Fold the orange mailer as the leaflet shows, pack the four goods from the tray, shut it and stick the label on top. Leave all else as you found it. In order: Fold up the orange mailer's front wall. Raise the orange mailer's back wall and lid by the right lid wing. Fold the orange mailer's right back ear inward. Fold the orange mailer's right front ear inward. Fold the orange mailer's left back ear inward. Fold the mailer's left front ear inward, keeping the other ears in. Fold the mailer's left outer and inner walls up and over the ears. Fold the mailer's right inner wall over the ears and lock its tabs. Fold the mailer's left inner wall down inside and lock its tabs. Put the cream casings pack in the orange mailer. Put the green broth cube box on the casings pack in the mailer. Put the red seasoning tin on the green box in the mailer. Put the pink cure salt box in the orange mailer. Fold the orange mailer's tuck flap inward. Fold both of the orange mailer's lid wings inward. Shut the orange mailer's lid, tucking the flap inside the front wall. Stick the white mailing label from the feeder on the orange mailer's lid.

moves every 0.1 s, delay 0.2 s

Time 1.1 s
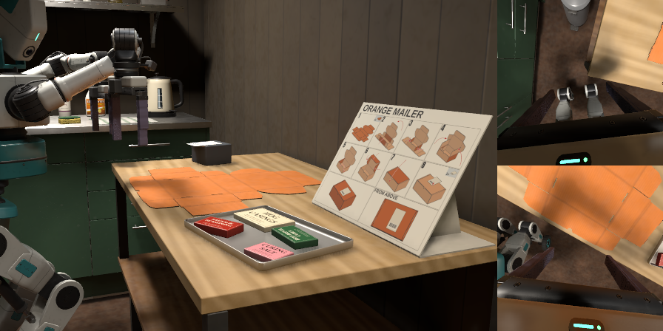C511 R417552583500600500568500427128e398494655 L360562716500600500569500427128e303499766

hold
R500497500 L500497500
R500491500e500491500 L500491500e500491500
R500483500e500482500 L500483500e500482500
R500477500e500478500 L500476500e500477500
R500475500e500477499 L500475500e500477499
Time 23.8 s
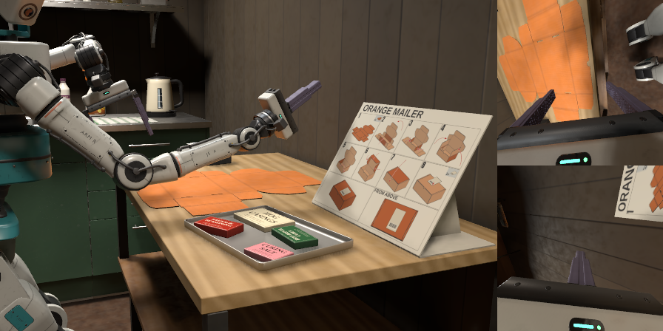C511 R544514599573453550539589525000e431561528 L410557611535593513414537466128e361486672

R483521527484492506500
R481522524483492506500
R479523522483492506500
R478524520483492506500
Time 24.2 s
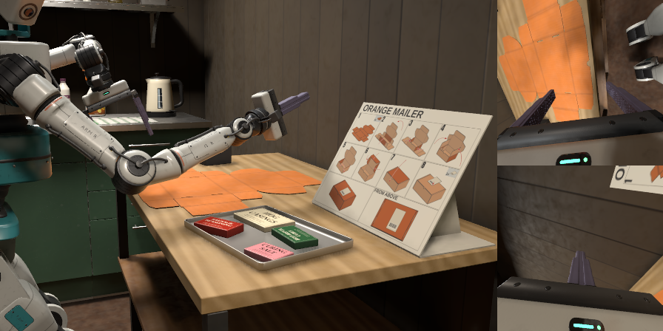C511 R537523611569475567529595506000e436557516 L410557611535593513414537466128e361486672

R477524518484491506500
R476524514484491506500
R475525511483492506500
R474525509483492506500
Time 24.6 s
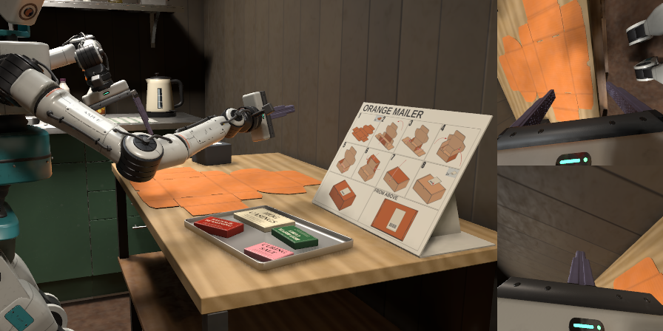C511 R527534619562498578521597485000e443544504 L410557611535593513414537466128e361486672

R472524507483491507500
R471523504483491507500
R471523501483491506500e509453494 L500501500500500500486
R469523499483491506500e506459497 L501506497
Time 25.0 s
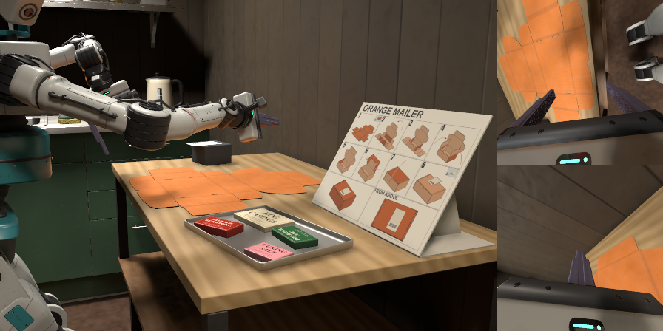C511 R515544622552524582515592464000e448526498 L410557611535593513414537466128e361486672

R469523497483492506500e504464500 L502510495500500500471
R468522494484491506500 L503512493
R468520492484491506500 L503513493500500500471
R467518489483491506500 L503513493
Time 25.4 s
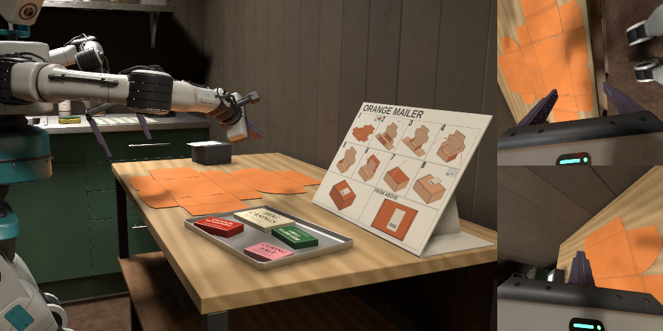C511 R502553620539547579514582444000e450511497 L411561609535593513414537466099e363488671

R467516487483491506500 L503513494501500499485
R467514485484491507500 L502513494
R468513483484491507500 L503512494500500500500
R469511480484491506500 L502507496
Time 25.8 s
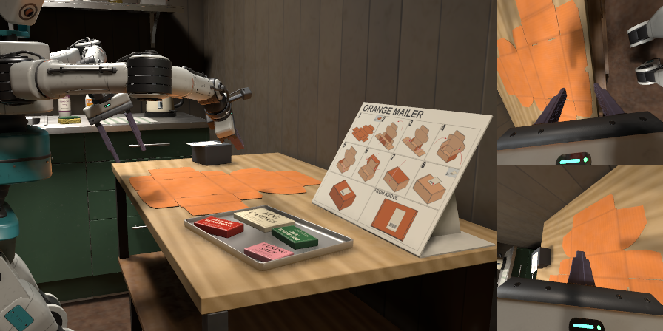C511 R488561614524568569516567428000e450506497 L412567606535592514414538466070e367491668

R470508479484491506500e500488503
R472506477484491506500
R475503478486492505500
R484502486491495503500
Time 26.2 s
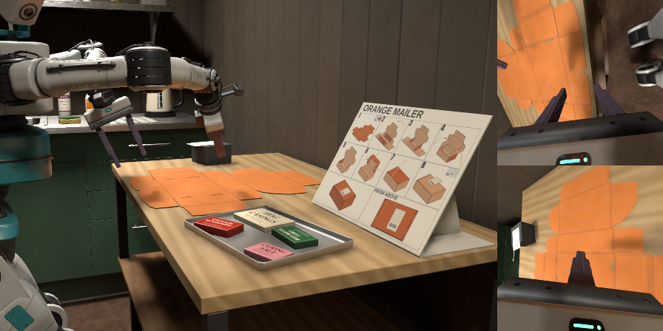C511 R475564605509584553521550416000e449502497 L412569605535593514414538466070e368492667

R493501494495498502500
R498501499
hold
hold
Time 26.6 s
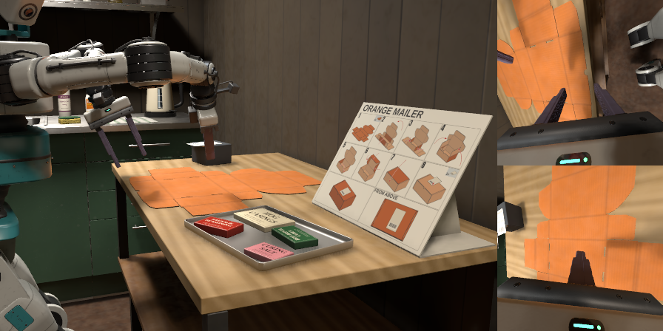C511 R470565601504589545524543413000e450501498 L412568605535593514414538466070e368492667

hold
R503517508 L499505500
R505534515500499500500 L498509500
R505542516 L498511500
R504539513e504514517 L499510499
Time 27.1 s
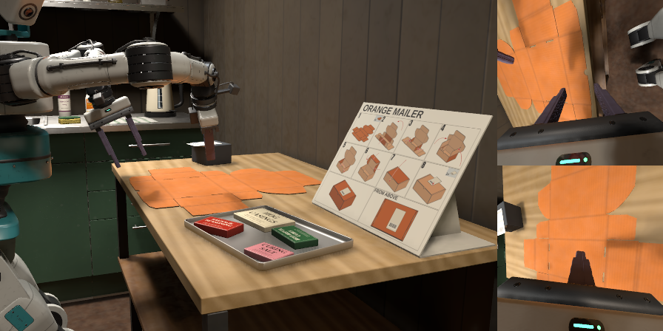C511 R471570603503589545524543413000e451504502 L412570605535593514414538466070e368493667

R502530508e502508511 L498510499
R500520504 L498510500500499500500
R499516502 L498510500
R498515500 L498510500
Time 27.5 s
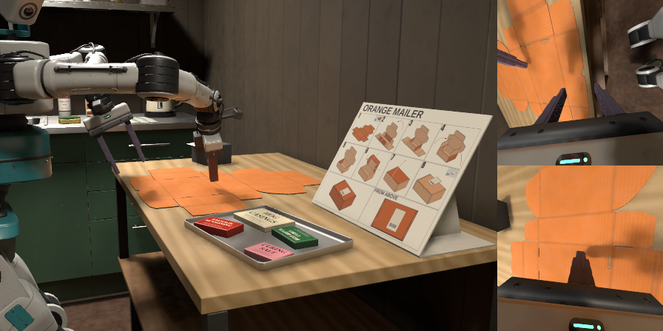C511 R472585608503589545525543413000e452508507 L411574605535593514414538466070e369496667

R491510496 L498510500
R482506493500499500500 L498510500
R476506490 L499510500
R475507489 L499509500
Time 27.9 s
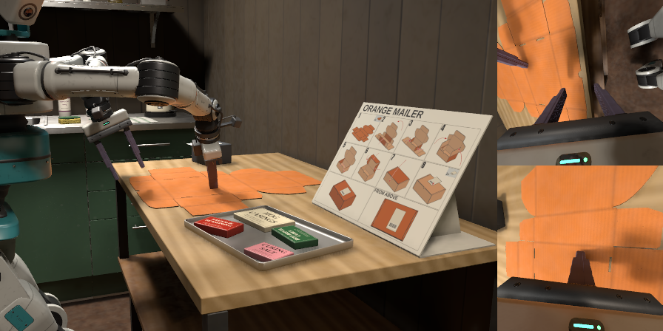C511 R470588608504589546525544414000e452509505 L411579605535593514414538465070e370498666

R474507489 L499506500
R475507489
R483507492
R491508496
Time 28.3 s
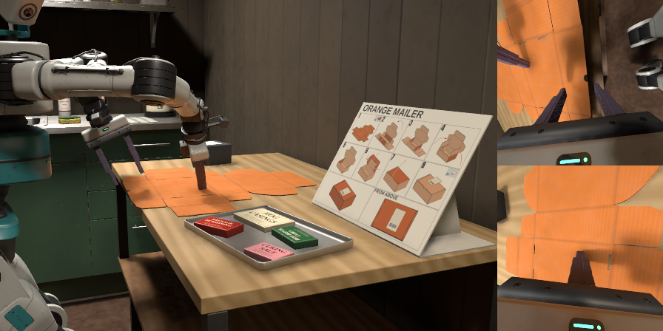C511 R461588604505588547526544414000e451509500 L410582605535593514414538466070e370500666

hold
hold
R497506498 L500505506500502500500
R499506499 L499512511500505500500
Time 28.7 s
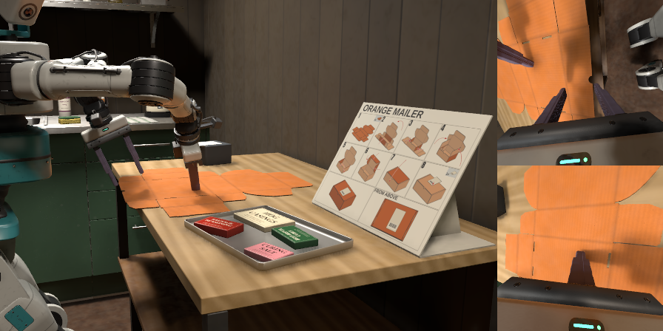C511 R459588603504588547526544414000e451509500 L410582605535593514414538466070e370500666

R500507499 L499518509
R501507499 L502519504
L507514503
L511505503
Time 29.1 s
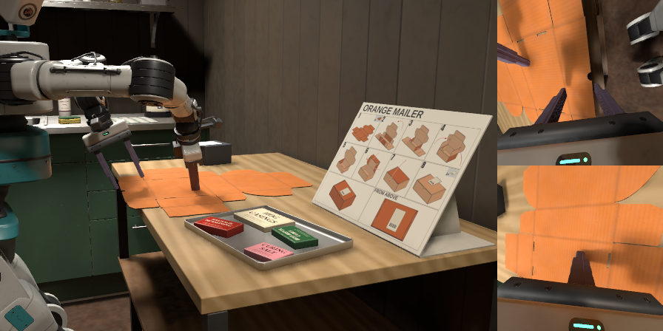C511 R459588603503589546526544414000e451509500 L410587608536593513413538469070e368504669

L509492503
R501506499 L507481502e498485500
L513472504
L520467506
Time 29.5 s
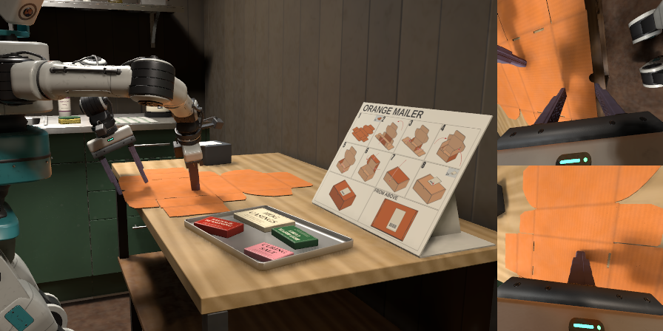C511 R459588603503589546525544414000e451509500 L412588610535593513412537469071e368502670

L530467509
L539471512
L543481514
L545493516
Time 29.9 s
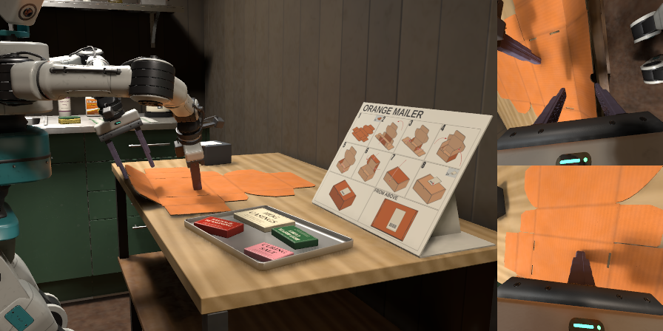C511 R460588604504588546526544414000e451509500 L421575612534593513412536470071e366495670

L543507516
L538517515e508511493
Re501498502 L523515510
L509507505
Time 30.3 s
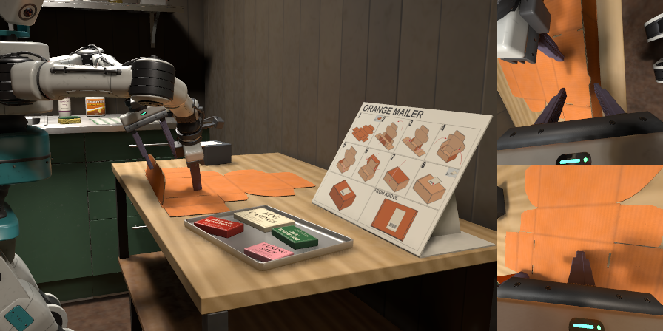C511 R460588604504588547526544414000e451509500 L438574618534593512412536469070e369498667

hold
hold
hold
hold
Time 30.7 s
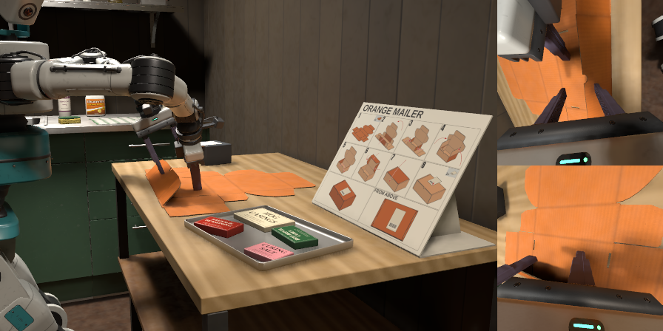C511 R460588604504588547526544414000e451508500 L442576619535593512412537469070e370499667

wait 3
L499500501500500499493
L487494497499500500500
L473490492497501502476
L465496488493502504500
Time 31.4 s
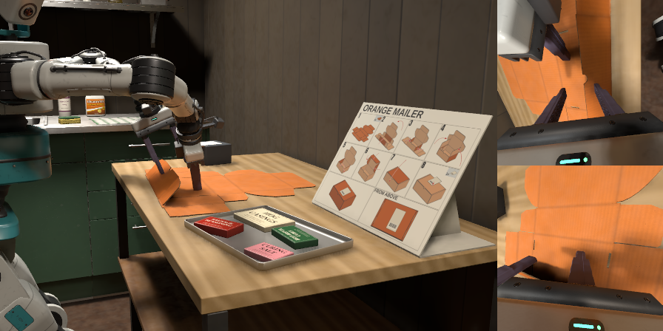C511 R460588604504588547526544414000e451508500 L440575619535593511412537469070e369498668

L463504487489503506460
L468509489488503507470
L475510491488502507500
L485507494492501505500
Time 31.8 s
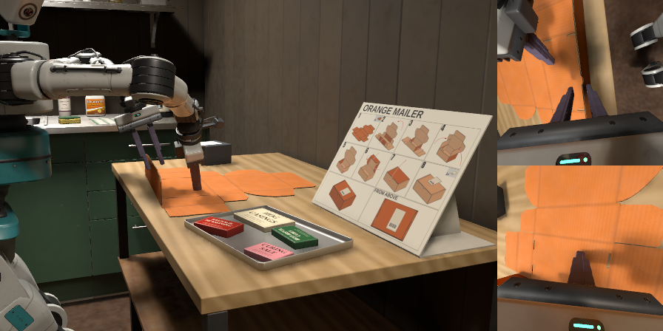C511 R460588604504588547526544414000e451508500 L425576614528596497409526468024e362500676

hold
hold
hold
L500500500500500500476
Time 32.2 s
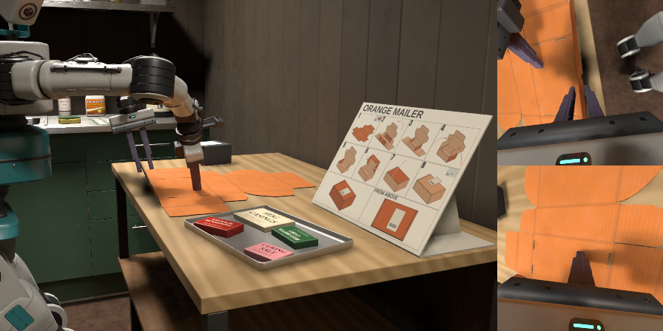C511 R460588604504588547526544414000e451508500 L421577612524597490408520467024e359503678

hold
hold
hold
hold
hold
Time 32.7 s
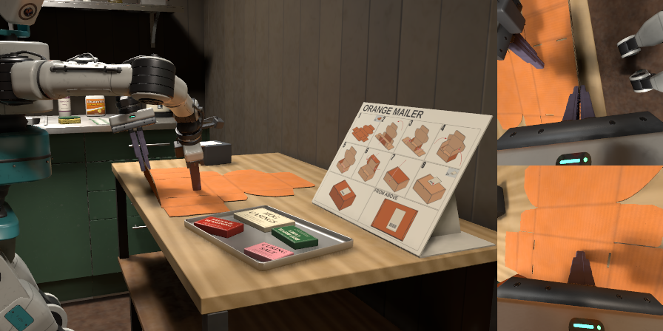C511 R460588604504588547526544414000e451508500 L421577612525596490407520468003e359503678

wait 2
R504485497501501501500
R511463496504502501514
R519449498507502501500
R522449498508502501532 L499499501
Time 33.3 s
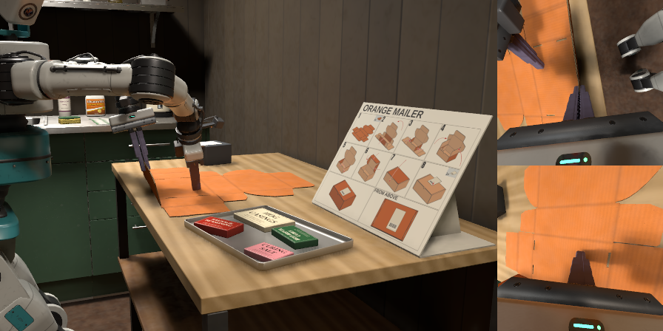C511 R461584603503588548524546414000e450507497 L421577612525596490407520468003e359503678

R528453496510502501500e493492481 L499487500500497501500e499490500
R533459494512501502529 L498473500500495500500e497481500
R542471491514502502500 L496466499500495500500
R548487489515502502500 L493466500500495500500
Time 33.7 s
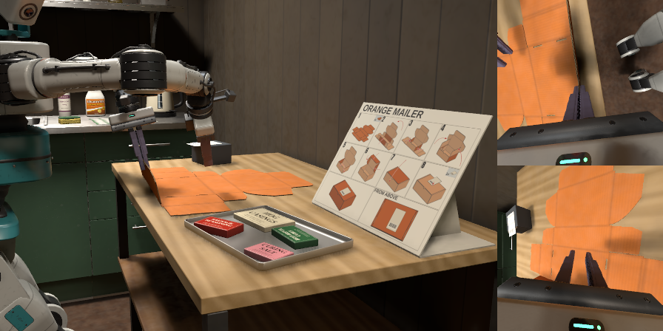C511 R472563601504581559521557421042e447504489 L421573612524597491408520465003e359498678

R551502488515502502500 L489468500500495500500
R550513486514502502500 L485469500500495499500
R546521485512502501500 L482471501500495499500
R542527489510501500500 L481474501500495500500
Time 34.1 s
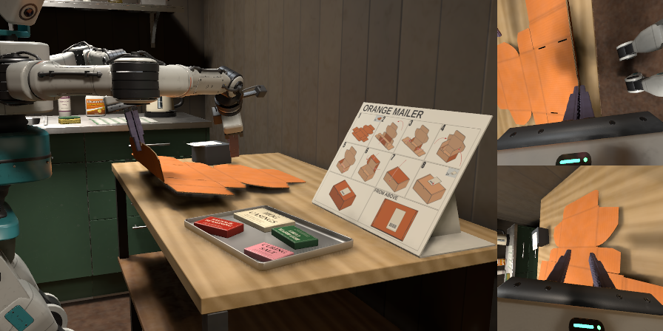C511 R492558596502566575517574435045e446512486 L417559612526596493412520458003e356491679

R533533505 L488485501
R521537522e509518536 L496495500500499500500
R508536526500501500500e506515530
R500531522
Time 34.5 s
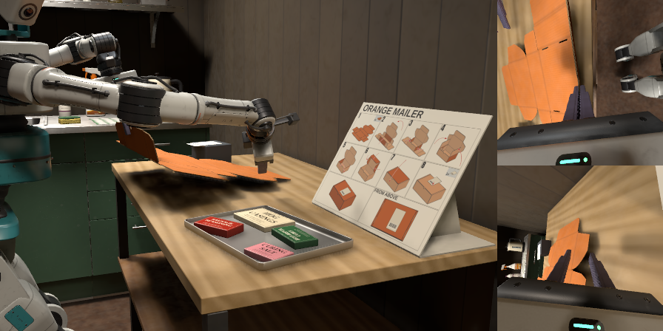C511 R509571595502557582515581444045e449522497 L410550612526596495414521453003e353487680

R495520523
R495507528
R497502531
R500500529500500499495 L500502500e500497499
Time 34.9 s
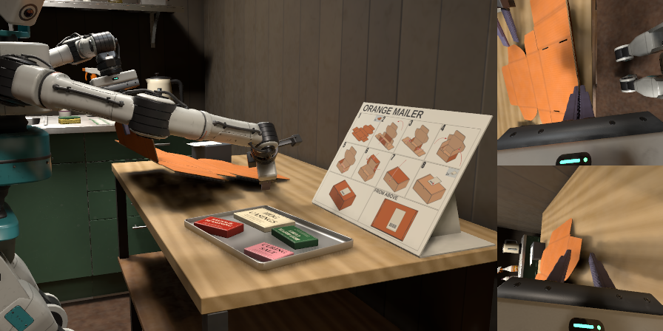C511 R508582606502556583515582444045e450527506 L410550613526596495414521453003e353487680

R500495518501497496500 L500513500
R500491506501494492490 L500525499
R499489500502493491500 L500531499
R499488500502492492494 L500531500500502500500
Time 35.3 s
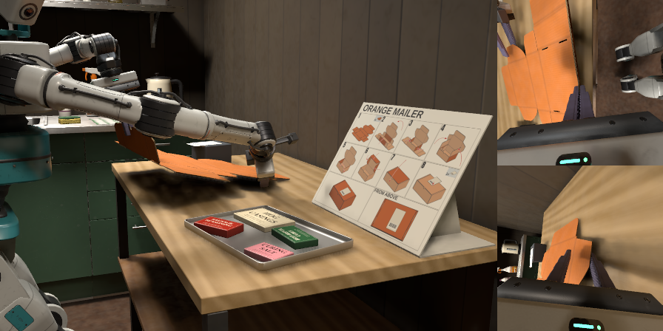C511 R508581616502556583520581445035e450527512 L410554613527596495415521452003e353488680

R499489500502492492500 L500531500
R499489501502493491495 L500531499
R499490500502493491500 L499531499e504514500
R499490499502493492500 L499529499e504512499
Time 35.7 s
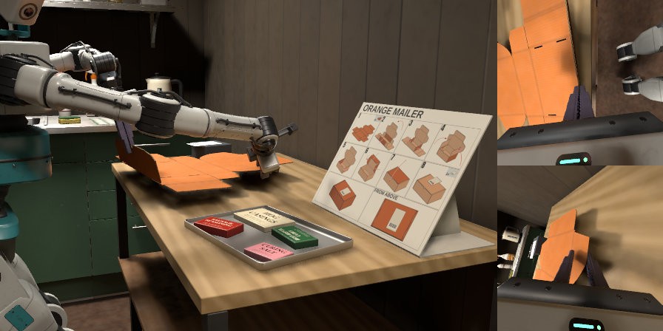C511 R508576616500553585536579450025e450527512 L411567613527596495415522452003e355496681

R500493500502496495500 L499518500
L499506500
hold
R500500500500500500490
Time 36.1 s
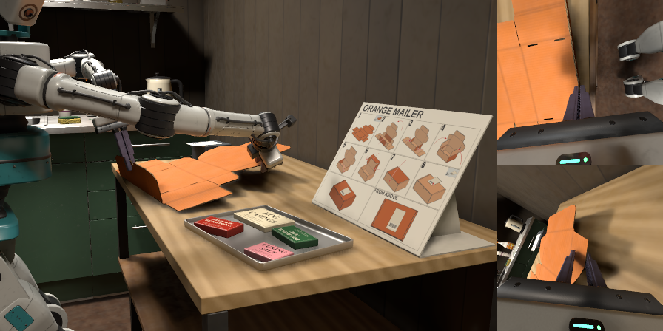C511 R508572615498551586548576456025e450527511 L411577613527596495415522452003e356499680

R500500500500500500490
R500500500500500500490
hold
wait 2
R500500500500500500490
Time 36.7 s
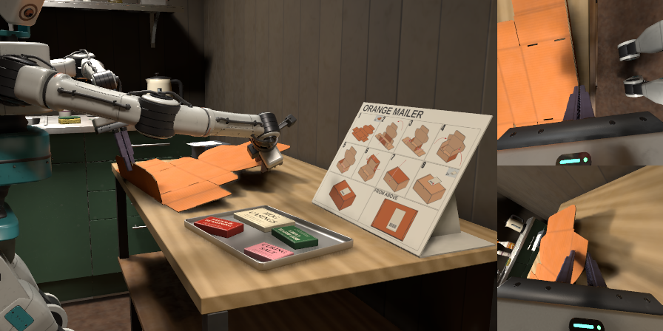C511 R508572615498551586547576456021e450527511 L411577613527596495415522452003e356500681

R500500500500500500492
R500500500500500500494
hold
hold
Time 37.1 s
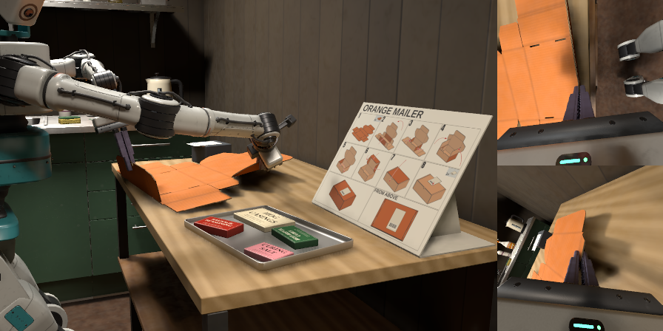C511 R507573615498551586547576456004e450527511 L411577613528596495414522453003e356500681

hold
hold
hold
hold
hold
hold
hold
hold
hold
hold
R501499500
hold
hold
hold
hold
hold
hold
hold
R501500500
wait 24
L499501500500500501527
hold
hold
hold
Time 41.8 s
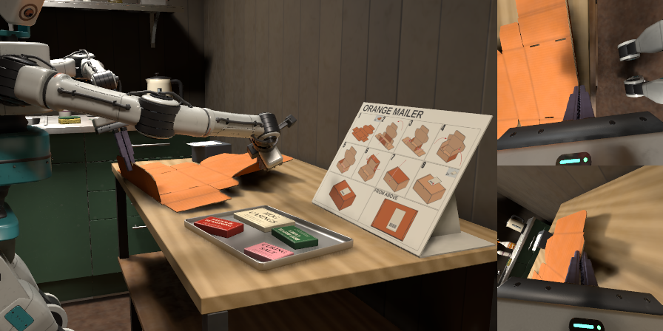C511 R507573615498551586547576456004e450527512 L411577613528596495415522453003e356500681

L501500500500500501500
hold
hold
hold
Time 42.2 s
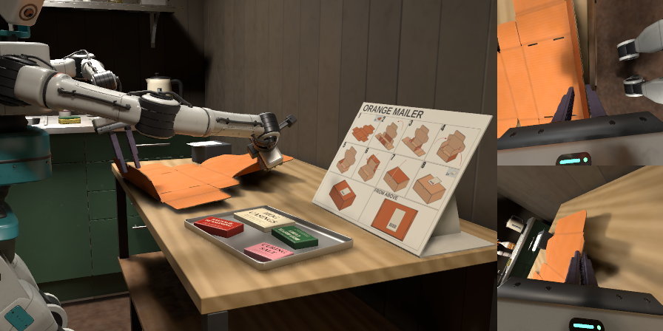C511 R508572615498551586547576456004e450527512 L411577613527596495414521453030e356500680

L498488499
L493467498
L494460505496501500500
L501469518490502500500
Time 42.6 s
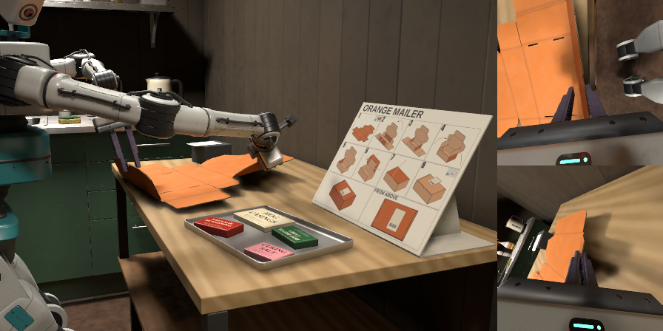C511 R508573616498551586547576456004e450527512 L410573612526596495414521453030e355496681

L508483526484503499494
L512494528482503498500
L513501527483502497487
L514505525483502495500
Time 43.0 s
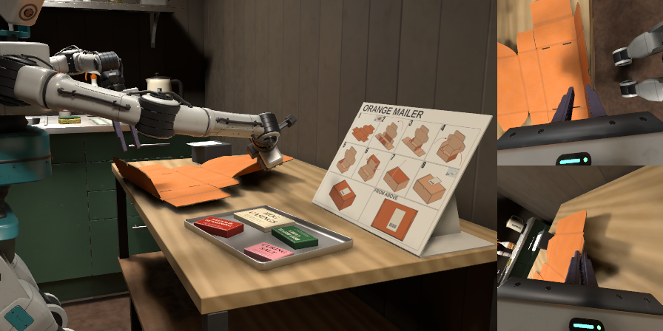C511 R508572616498551586547576456004e450527512 L411562620527594478413514453030e339501691

L511508522483502495493
L506510519483501495500e474523506
L501513515483501494500e471522505
L497518513483501494500
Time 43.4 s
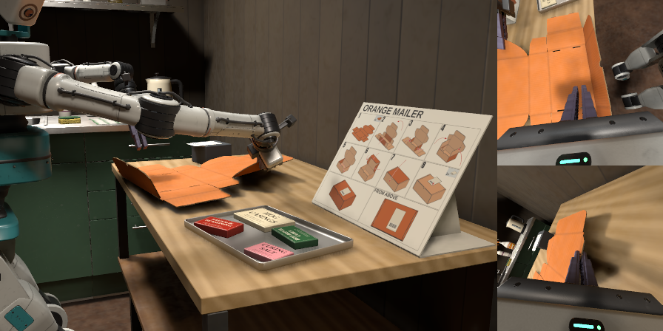C511 R508572615498551586547576456004e450527512 L416564630531583453412507453008e326512695

L496522511483500494492
L496525508484500494500
L497522506488500496500
L498513503494500498500
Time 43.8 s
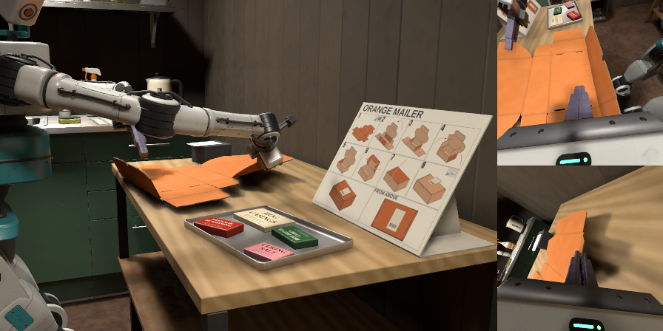C511 R508573615498551586547576456004e450527512 L415572636538565434412502452000e315524695

L500504501498500499500
L500501500
hold
hold
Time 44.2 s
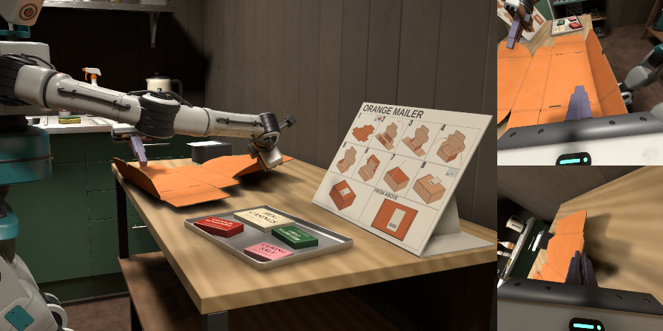C511 R508572615498551586547576456004e450527512 L414577637539557428412500452000e314527694

hold
R504504503498499502500 L492514500496500498500
R506506505498499504500 L486528499492500496500
R500495504502499497500 L489530500494500497500
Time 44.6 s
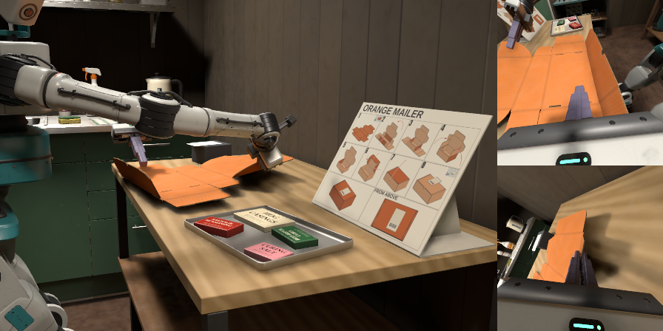C511 R509573616497552586546577455004e451527514 L413579637540556427412500452000e313529694

R494482498508499489500e497500467 L496521500498500498500
R490476492512499486500 L500510499
R489476492513498487500
R488476493513497487500 L499508500
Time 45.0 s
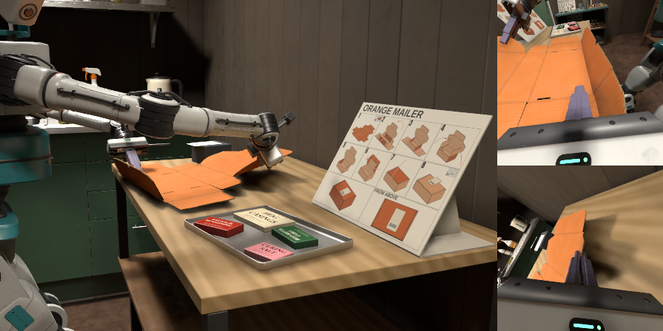C511 R506568615501543590555575463004e449528506 L410587637542549424412501452000e310535692

R486478492512497487495e487518473
R484479491512497487500e486522477
R483481491513496487500e485523481
R482482491513495487500e484524485
